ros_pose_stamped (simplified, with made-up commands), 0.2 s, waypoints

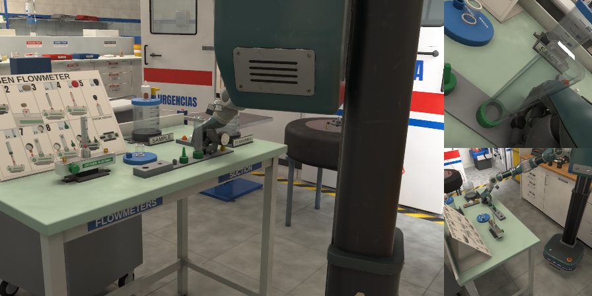R 443 -660 7, 0 1 -100, 97 -26 0, 6, tips 18 31 105, 18 60 107, 7 44 72, -9 40 64, -21 39 58. Base. Camera -106 652 395, 34 -91 -25, -94 -35 2
pose: {position: {x: 0.4431, y: -0.6598, z: 0.0075}, orientation: {x: -0.794, y: -0.608, z: -0.003, w: 0.002}}
gripper: {position: 0.0057}
thumb: {thumb_x: 0.0178, thumb_y: 0.0312, thumb_z: 0.1053}
index: {index_x: 0.0182, index_y: 0.0602, index_z: 0.1072}
middle: {middle_x: 0.0065, middle_y: 0.0436, middle_z: 0.0722}
ring: {ring_x: -0.0095, ring_y: 0.0402, ring_z: 0.0638}
little: {little_x: -0.0209, little_y: 0.0388, little_z: 0.0578}
base: {forward: 0.0000, left: 0.0000, turn_left: 0.000}

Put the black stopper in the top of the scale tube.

pose: {position: {x: 0.4594, y: -0.6758, z: 0.0398}, orientation: {x: -0.797, y: -0.604, z: -0.003, w: 0.002}}
gripper: {position: 0.0000}
thumb: {thumb_x: 0.0183, thumb_y: 0.0346, thumb_z: 0.1049}
index: {index_x: 0.0191, index_y: 0.0552, index_z: 0.1062}
middle: {middle_x: 0.0065, middle_y: 0.0436, middle_z: 0.0693}
ring: {ring_x: -0.0099, ring_y: 0.0402, ring_z: 0.0595}
little: {little_x: -0.0200, little_y: 0.0393, little_z: 0.0549}
base: {forward: 0.0001, left: 0.0000, turn_left: 0.001}
